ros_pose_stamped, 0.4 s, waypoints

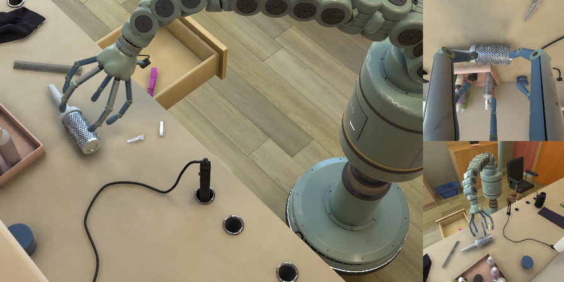R 841 14 1021, 59 29 -75, 25 82 51, 120, tips 0 -66 191, 63 -20 192, 39 54 191, -39 54 192, -63 -20 192. Camera 639 847 2222, -7 -51 -86, -100 10 2
pose: {position: {x: 0.8413, y: 0.0138, z: 1.0212}, orientation: {x: 0.202, y: 0.913, z: 0.220, w: 0.276}}
gripper: {position: 0.1200}
thumb: {thumb_x: 0.0000, thumb_y: -0.0659, thumb_z: 0.1913}
index: {index_x: 0.0627, index_y: -0.0204, index_z: 0.1918}
middle: {middle_x: 0.0390, middle_y: 0.0536, middle_z: 0.1914}
ring: {ring_x: -0.0390, ring_y: 0.0537, ring_z: 0.1918}
little: {little_x: -0.0627, little_y: -0.0204, little_z: 0.1917}

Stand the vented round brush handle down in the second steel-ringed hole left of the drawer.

pose: {position: {x: 0.8657, y: 0.0300, z: 0.9528}, orientation: {x: 0.200, y: 0.912, z: 0.224, w: 0.281}}
gripper: {position: 0.1204}
thumb: {thumb_x: 0.0000, thumb_y: -0.0661, thumb_z: 0.1913}
index: {index_x: 0.0629, index_y: -0.0209, index_z: 0.1918}
middle: {middle_x: 0.0393, middle_y: 0.0538, middle_z: 0.1914}
ring: {ring_x: -0.0394, ring_y: 0.0538, ring_z: 0.1918}
little: {little_x: -0.0629, little_y: -0.0209, little_z: 0.1917}
